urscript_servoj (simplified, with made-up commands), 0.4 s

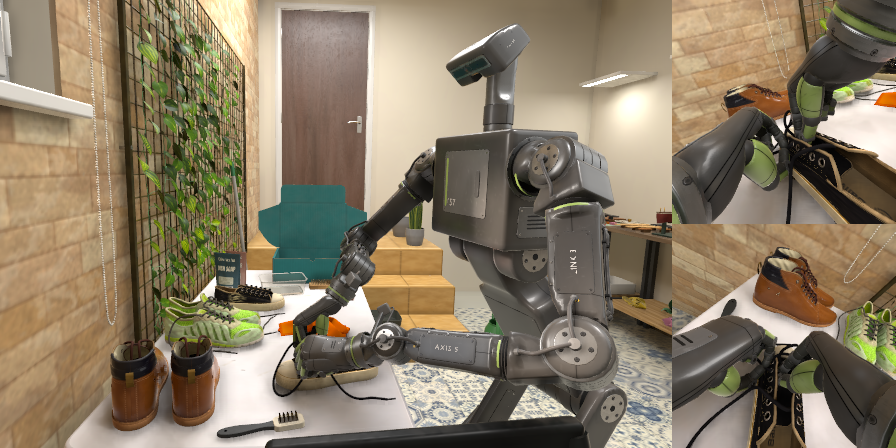R joints 37 26 -74 106 5 -78 95, 442 -24 55, 7 26 -96, 97 -25 0, 0, tips 16 39 126, 17 51 125, 6 44 73, -10 40 65, -21 39 59. L joints 19 31 -57 97 2 -18 61, 455 4 44, 21 -55 -81, -87 28 -42, 0, tips 16 -37 107, 19 -51 108, 7 -45 66, -10 -42 59, -21 -40 53. Torso joints 452. Base. Camera 643 811 467, -29 -95 -13, -96 29 2
right: servoj([0.6456, 0.4465, -1.2833, 1.8581, 0.0933, -1.3559, 1.6603])
right: rq_move(255)
right: set_thumb([0.016, 0.039, 0.126])
right: set_index([0.017, 0.051, 0.125])
right: set_middle([0.006, 0.044, 0.073])
right: set_ring([-0.010, 0.040, 0.065])
right: set_little([-0.021, 0.039, 0.059])
left: servoj([0.3319, 0.5475, -0.9975, 1.6876, 0.0308, -0.3115, 1.0706])
left: rq_move(255)
left: set_thumb([0.016, -0.037, 0.107])
left: set_index([0.019, -0.051, 0.108])
left: set_middle([0.007, -0.045, 0.066])
left: set_ring([-0.010, -0.042, 0.059])
left: set_little([-0.021, -0.040, 0.053])
set_torso([0.452])
set_base([0.000, 0.000, 0.0000])

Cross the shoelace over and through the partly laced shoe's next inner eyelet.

right: servoj([0.6467, 0.4469, -1.2808, 1.8657, 0.0940, -1.3675, 1.6573])
right: set_thumb([0.017, 0.062, 0.118])
right: set_index([0.021, 0.032, 0.117])
right: set_middle([0.006, 0.044, 0.069])
right: set_ring([-0.010, 0.040, 0.061])
right: set_little([-0.020, 0.040, 0.054])
left: servoj([0.3317, 0.5468, -0.9972, 1.6881, 0.0299, -0.3126, 1.0704])
left: set_thumb([0.018, -0.041, 0.105])
left: set_index([0.020, -0.047, 0.106])
set_base([0.000, 0.000, 0.0001])
